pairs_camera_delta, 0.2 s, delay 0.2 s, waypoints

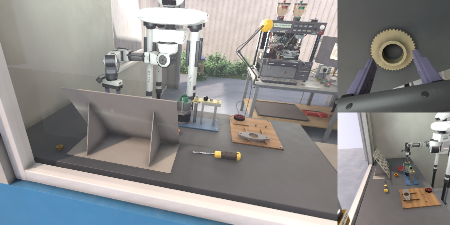R -327 -80 1228, -4 90 43, -91 -21 36, 63. Base. Camera 517, 4 -90 -43

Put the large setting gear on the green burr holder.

position x=-1 y=+14 z=+6 rotation rx=+0.1 ry=-0.6 rz=+0.1 | base forward=+0 left=+0 turn_left=+0.0
